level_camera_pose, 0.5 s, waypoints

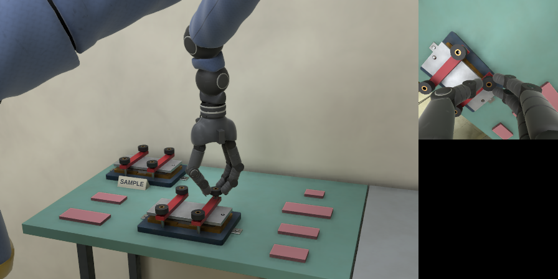R 3 492 1145, 0 100 0, 92 0 38, 19, tips 0 -23 177, 15 19 179, -15 20 178. Base. Camera 1376, -1 31 95, 100 2 0
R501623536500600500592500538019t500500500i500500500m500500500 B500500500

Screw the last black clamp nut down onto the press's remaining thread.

R501625536500600500592499538004t500508497i500492497m500495498
